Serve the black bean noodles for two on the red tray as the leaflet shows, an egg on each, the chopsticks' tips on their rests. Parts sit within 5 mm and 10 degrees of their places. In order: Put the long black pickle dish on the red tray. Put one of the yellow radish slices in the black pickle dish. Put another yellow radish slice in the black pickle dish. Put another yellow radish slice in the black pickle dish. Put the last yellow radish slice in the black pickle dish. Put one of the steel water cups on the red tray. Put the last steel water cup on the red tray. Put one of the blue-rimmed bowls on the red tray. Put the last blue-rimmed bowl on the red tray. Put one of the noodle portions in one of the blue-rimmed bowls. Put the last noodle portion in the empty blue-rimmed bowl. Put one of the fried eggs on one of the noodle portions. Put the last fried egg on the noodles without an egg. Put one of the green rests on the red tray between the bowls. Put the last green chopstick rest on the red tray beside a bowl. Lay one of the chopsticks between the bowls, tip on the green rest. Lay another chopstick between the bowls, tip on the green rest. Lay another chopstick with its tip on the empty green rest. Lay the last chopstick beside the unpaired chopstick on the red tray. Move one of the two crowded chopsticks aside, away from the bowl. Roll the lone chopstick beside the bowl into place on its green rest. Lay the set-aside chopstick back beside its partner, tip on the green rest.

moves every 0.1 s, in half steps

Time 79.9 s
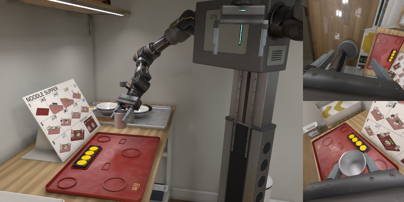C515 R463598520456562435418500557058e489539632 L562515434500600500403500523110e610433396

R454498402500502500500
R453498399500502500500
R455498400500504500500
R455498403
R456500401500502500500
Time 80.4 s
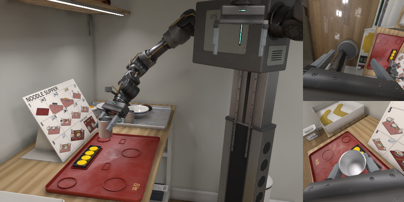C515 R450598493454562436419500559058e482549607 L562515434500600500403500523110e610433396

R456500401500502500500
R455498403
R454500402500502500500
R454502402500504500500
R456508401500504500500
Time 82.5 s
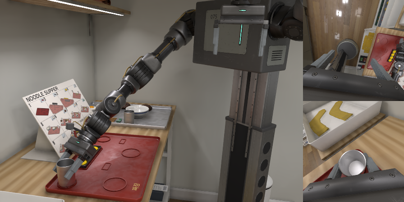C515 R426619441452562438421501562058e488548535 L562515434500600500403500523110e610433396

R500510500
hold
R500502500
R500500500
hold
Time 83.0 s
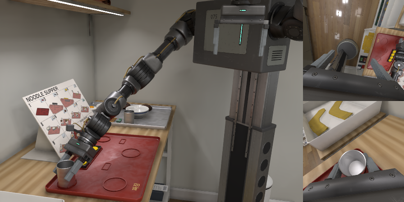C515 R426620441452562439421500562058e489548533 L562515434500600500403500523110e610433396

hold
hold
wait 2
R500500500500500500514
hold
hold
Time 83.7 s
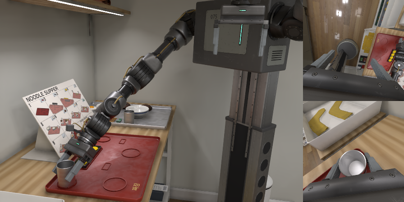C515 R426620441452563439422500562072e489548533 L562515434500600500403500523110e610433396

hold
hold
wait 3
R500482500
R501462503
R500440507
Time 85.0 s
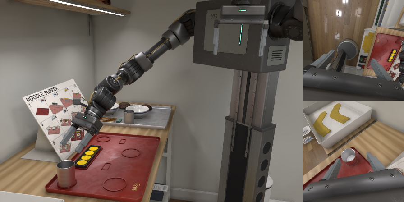C515 R431600459454567442422500562078e476549561 L562515434500600500403500523110e610433396

R529500611509498494500
R530504609510498492500e500506600
R531504612510500492500
R530504609508500491500
R529504611508500491500
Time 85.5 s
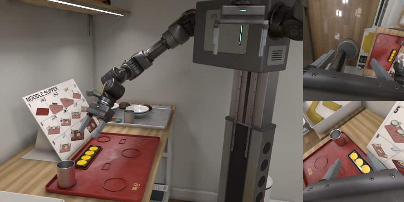C515 R439601489458574447422500562078e476549589 L562515434500600500403500523110e610433396

R530506609510500492500
R531506612510500492500
R532504610510500492500
R532504613510500492500
R531504612510500492500
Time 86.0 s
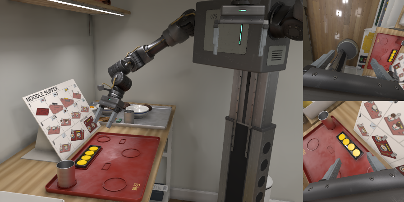C515 R448601518463581454422500562078e478542612 L562515434500600500403500523110e610433396

R531504612510500492500
R532504613508500491500
R532504610508500491500
R532502610510500492500
R530502609510500492500
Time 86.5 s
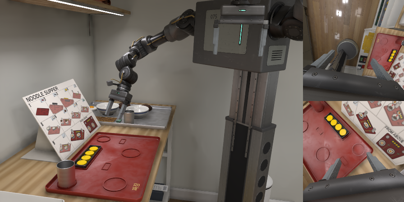C515 R456602548469587461422500562078e483526635 L562515434500600500403500523110e610433396

R530502609510500492500
R530502609510500492500
R532502610509500494500
R530504609509500494500
R530506609509500494500
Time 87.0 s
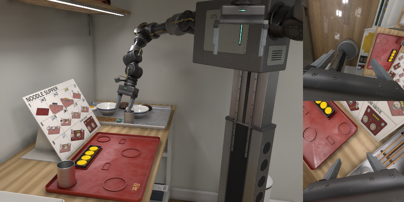C515 R464603578474591469422500563078e489504650 L562515434500600500403500523110e610433396

R528510598507500493500
R525514587507500493500
R518516561505500496500
R510518540504500498500
R504512519
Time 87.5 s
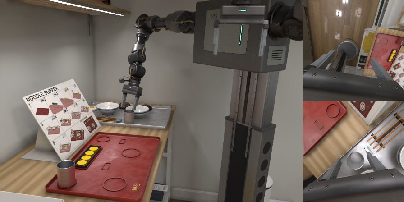C515 R469607595478594473422500563078e491491652 L562515434500600500403500523110e610433396

R501504506
hold
hold
R500520500
R498538499
R500546500
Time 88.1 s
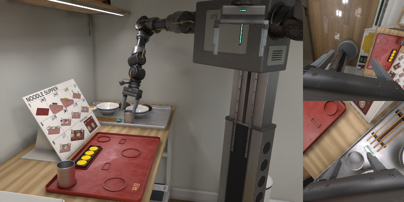C515 R469611595479594473422500563078e491495652 L562515434500600500403500523110e610433396

R499542502
R500534500
R501524498
R500512500
R500506500
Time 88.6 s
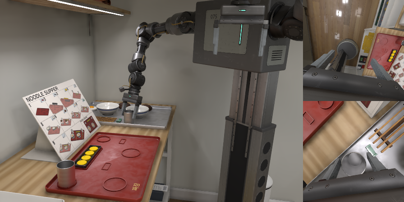C515 R469619595479594473422500563078e492503652 L562515434500600500403500523110e610433396

hold
hold
R500500500500500500475
hold
hold
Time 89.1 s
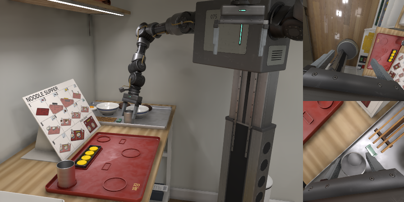C515 R469620595479594473422500563066e492503652 L562515434500600500403500523110e610433396

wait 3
R500500500500500500494
hold
hold
R500484500
R499464497
R494444484
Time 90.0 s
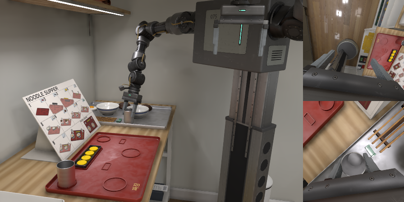C515 R469616595478594473422500563058e492500652 L561515434500600500403500523110e610433396

R485438467
R471452437
R460476410
R454492397
R450498397
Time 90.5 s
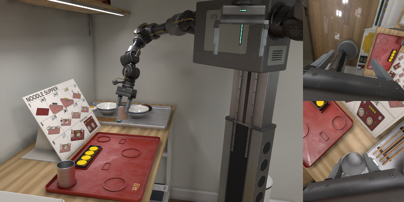C515 R461606577479594473422500563058e488507648 L562515434500600500403500523110e610433396

R451500398
R454502397
R454506397e459574412
R456512398e460562406
R460524410
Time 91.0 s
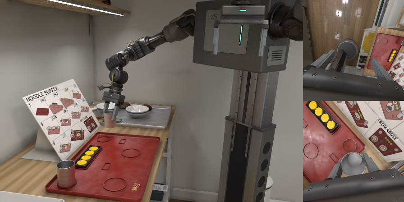C515 R448608550479594473422500563058e479529627 L562515434500600500403500523110e610433396

R466536426
R478540453
R489534476
R499520494
hold
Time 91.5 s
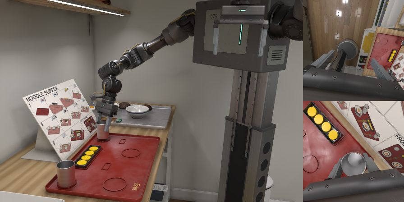C515 R442616538479594473422500563058e477538615 L562515434500600500403500523110e610433396

hold
hold
R500500500
R500504500
R502508501
R503510499
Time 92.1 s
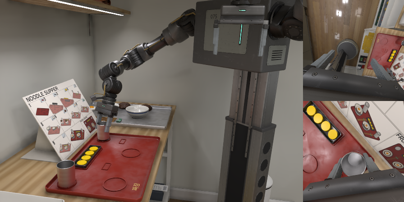C515 R443617538479594473422500562058e477538615 L562515434500600500403500523110e610433396

R503510499
R502508501
R500506500
hold
hold
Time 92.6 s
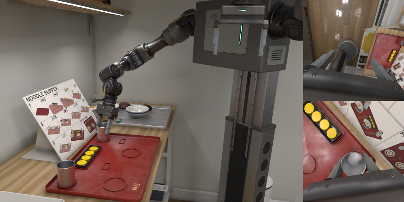C515 R443619538479594473422500563058e477539614 L562515434500600500403500523110e610433396

R500498500500500500514
hold
hold
hold
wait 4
R500486500
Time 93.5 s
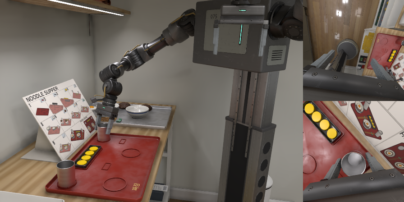C515 R443619538479594473422500563072e477539614 L562515434500600500403500523110e610433396

R500468500
R500444504
R500430514503500499460
R501432543506502499460
R500444574510504499460
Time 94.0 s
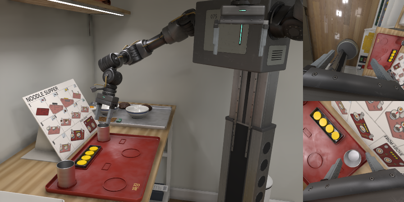C515 R443605542478594475422499563071e475531618 L562515434500600500403500523110e610433396

R503466596513506499500
R502486608514508497474
R502498613515508498500
R500500612515506498500
R502500608515506498500
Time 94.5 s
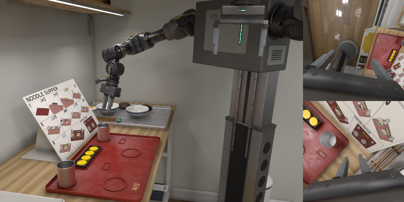C515 R443601570478597488426492567031e479519634 L562515434500600500403500523110e610433396

R502500608515506498500
R502500608514506497500
R501500610514506497500
R500502612515506498500
R502504608515506498500
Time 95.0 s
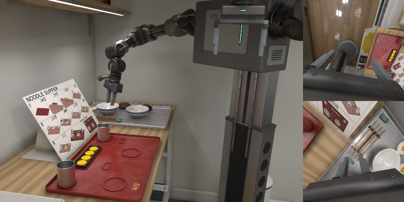C515 R443601600480598503430484570031e485506645 L562515434500600500403500523110e610433396

R503510611515506498500
R502516605514506497500
R501524591512504496500
R502532575511502498500
R503536547507502500500
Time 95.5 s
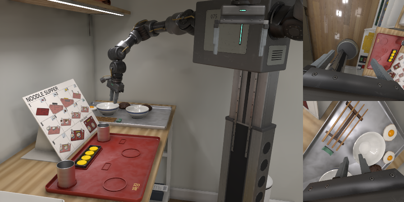C515 R444606625484597515432477570031e488499649 L562515434500600500403500523110e610433396

R499532523
R500518507
R501506503
hold
hold
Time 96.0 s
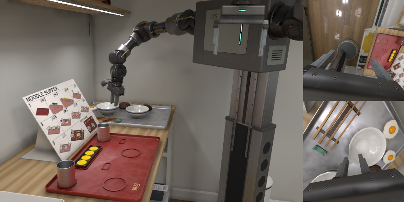C515 R444611629483597517433476570031e488501649 L562515434500600500403500523110e610433396

R499520497
R499540497
R499544497
R500534500
R501522498
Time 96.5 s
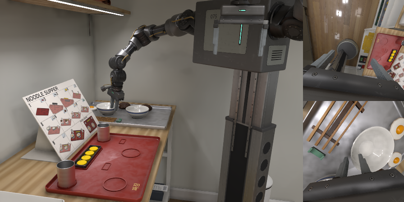C515 R444619628483597517433476570031e488508647 L561515434500600500403500523110e610433396

R500510500
hold
hold
R500500500500500500470
hold
hold
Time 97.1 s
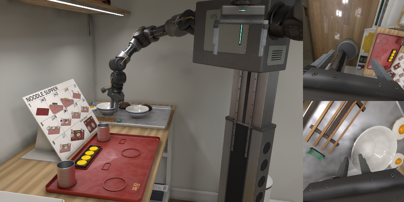C515 R444621628483597517433476570028e488509647 L562515434500600500403500523110e610433396

hold
hold
R500500500
hold
hold
R500482500
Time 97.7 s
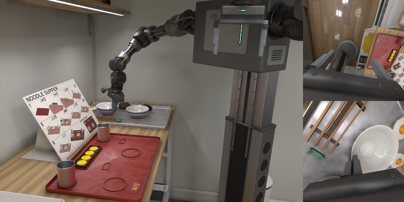C515 R444621628484597517433477570004e488509647 L562515434500600500403500523110e610433396

R501464498
R503440492502498501500
R505422482502496501500
R510416459502490501500
R516422434500484500500
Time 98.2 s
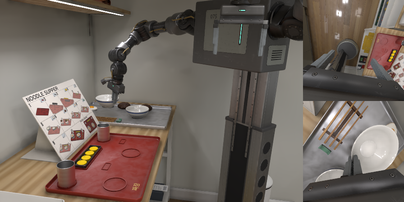C515 R445605624483597516430476568004e488499649 L562515434500600500403500523110e610433396

R519438415500480500500
R520458401500476500500
R523478394500474500500
R524488392500474500500e467560455
R522496398502476501500e458554443
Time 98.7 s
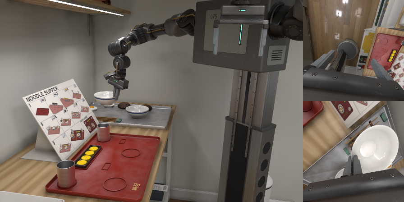C515 R451595598480597512418477552004e483507643 L561515434500600500403500523110e610433396

R521498400502476501500e451536436
R523500401500476500500e445510427
R523500396500476500500e438496418
R523498396500476500500e439492409
R524496392500474500500e442492397
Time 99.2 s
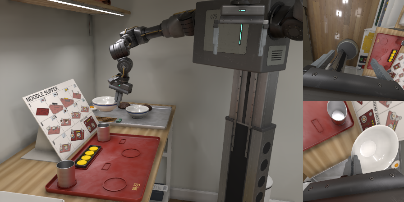C515 R457595571478597507408477532004e468511623 L561515434500600500403500523110e610433396

R525498393500474500500e448488388
R527498391499474502500e453482380
R525498393499474502500e461476378
R527496391500474500500e468470371
R525498393500474500500e478466370
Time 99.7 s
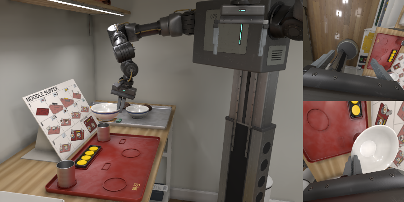C515 R464595542477597502403477509004e456505591 L561515434500600500403500523110e610433396

R527498391499474502500e488460367
R527496391499474502500e498458369
R527496391499474502500e507472381
R525498393499474502500e513490397
R525498393499474502500
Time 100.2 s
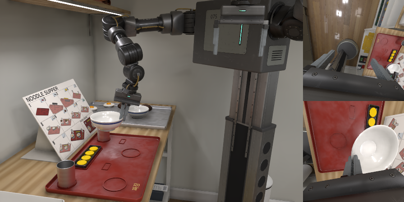C515 R470595513477597497404477485004e456498559 L562515434500600500403500523110e610433396

R525496393499474502500
R525498393499474502500
R525498393499476502500
R525498393499476502500
R527506394499474502500
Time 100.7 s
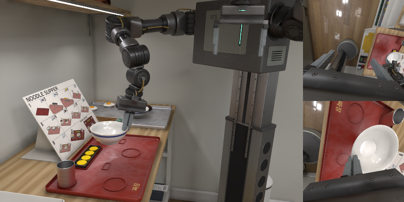C515 R477595484479597491410477463004e464499536 L561515434500600500403500523110e610433396

R526514396499474502500
R524530399499476502500
R522548410499478502500
R518562431497484501500
R510570454497490501500
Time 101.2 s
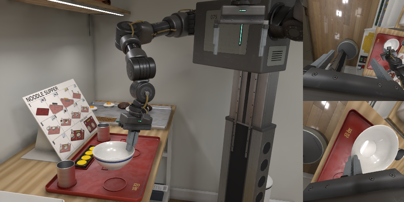C515 R483604460481597488419477445004e478507517 L562515434500600500403500523110e610433396

R504566474498494503500
R501550491
R500530500
hold
R499500502
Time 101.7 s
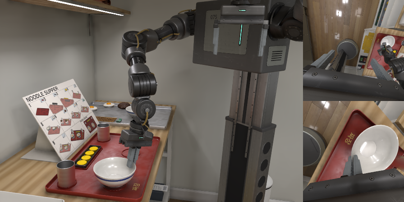C515 R484617455481597486422476442004e483516514 L562515434500600500403500523110e610433396

hold
hold
R499502502498500499500
R501506503499502497500
R501510503500502496500
R502508501
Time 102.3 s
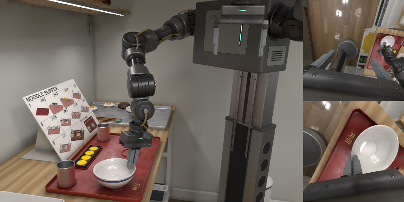C515 R484619456483598487421479443004e483517514 L562515434500600500403500523110e610433396

R499508502
hold
R500500500
hold
R500500500500500500526
hold
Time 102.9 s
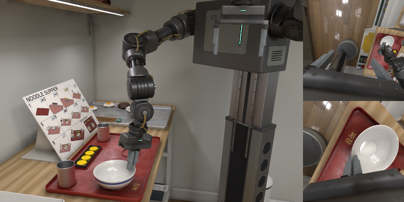C515 R484620456483598487421479443004e484518514 L562515434500600500403500523110e610433396

hold
hold
hold
hold
hold
hold
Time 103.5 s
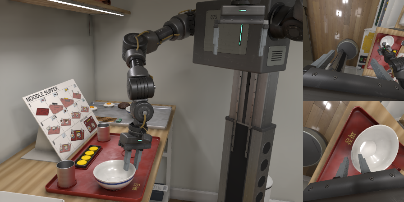C515 R484620456483598487421479443030e484518514 L562515434500600500403500523110e610433396

R500484500
R500468504500502500500
R498454525501506498500
R496450552504508498500
R491456577503514495500
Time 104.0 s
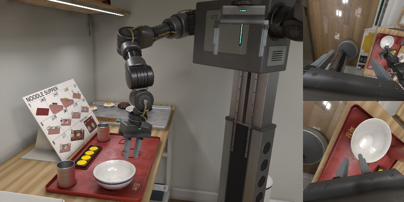C515 R484610463484598489418480447030e478511518 L562515434500600500403500523110e610433396

R490470598504518493500
R490482610504520493500
R488490611504520493500
R490496610504520493500
R491500611505520492500
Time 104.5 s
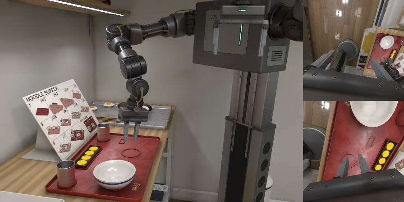C515 R481606492488599494408487462030e464508540 L562515434500600500403500523110e610433396

R491502611504520490500
R490502610503520492500
R488500611503520492500
R491500611504520490500
R492500609504520490500
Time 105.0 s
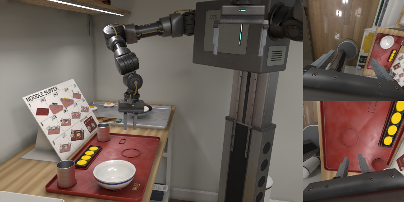C515 R478607521495600498402495480030e456508567 L562515434500600500403500523110e610433396

R492500606503520492500
R492500606503520492500
R491502608503520492500
R491500608500520493500e517486615
R490500610500520493500e523480617
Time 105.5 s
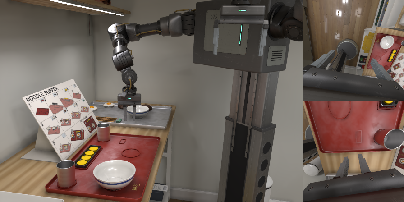C515 R475607550502600499400502499030e458506597 L561515434500600500403500523110e610433396

R489500607501520491500
R491500608501520491500
R491498608500520493500
R490498605500520493500
R490500605500520493500
